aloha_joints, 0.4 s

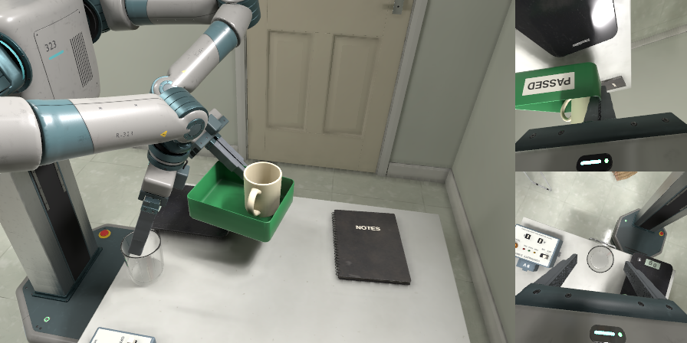R joints 116 54 -122 118 114 -90 44, 432 -335 143, -37 -8 -93, -20 98 0, 114. L joints 97 2 -110 118 37 -86 113, 594 -122 126, 76 -18 -63, 23 97 1, 2. Torso joints 636. Camera 754 -859 700, -15 79 -60, 98 19 0
[1.693, 0.035, -1.926, 2.056, 0.639, -1.499, 1.978, 0.02, 2.021, 0.950, -2.133, 2.053, 1.990, -1.563, 0.773, 0.89, 0.636]

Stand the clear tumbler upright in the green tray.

[1.692, 0.036, -1.927, 2.060, 0.628, -1.501, 1.986, 0.00, 1.989, 0.954, -2.144, 2.062, 1.962, -1.536, 0.776, 0.84, 0.636]
